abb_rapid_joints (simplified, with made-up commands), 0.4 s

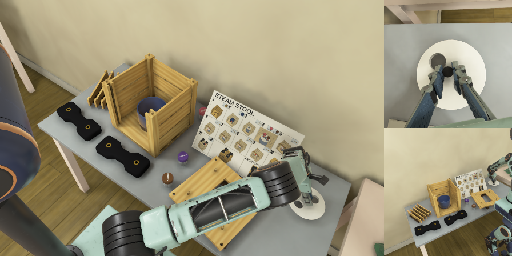R joints 40 74 31 69 -83 47 -78, 637 -362 78, 16 -47 -87, -95 -30 -1, 19. Torso joints 405. Base. Camera -75 -198 1116, 55 32 -78, 56 -82 6
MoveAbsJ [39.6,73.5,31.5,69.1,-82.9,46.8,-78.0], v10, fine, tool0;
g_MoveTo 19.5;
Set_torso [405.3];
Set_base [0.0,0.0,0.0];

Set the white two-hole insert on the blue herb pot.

MoveAbsJ [43.2,57.4,32.7,94.9,-89.6,42.1,-71.1], v300, fine, tool0;
g_MoveTo 0.2;
Set_base [-0.1,0.0,0.0];
